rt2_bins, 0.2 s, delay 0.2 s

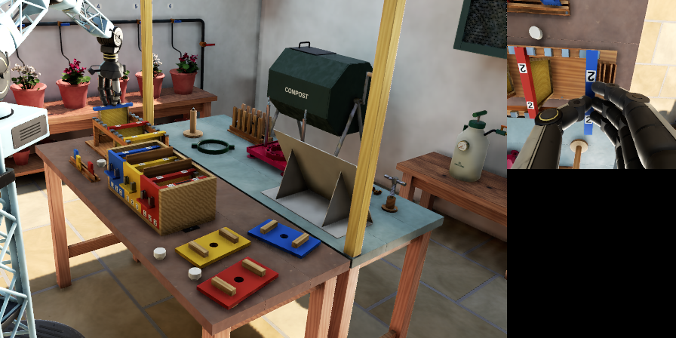R 931 110 211, 0 0 -100, 61 80 0, 0, tips 0 -11 176, 30 8 178, 0 8 179, -30 8 178. Base. Camera -967 -970 832, 90 20 -40, 25 -97 7

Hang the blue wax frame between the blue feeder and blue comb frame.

0 124 125 164 128 128 128 255 128 128 128 128 128 128 128 128 128 128 128 128 128 128 128
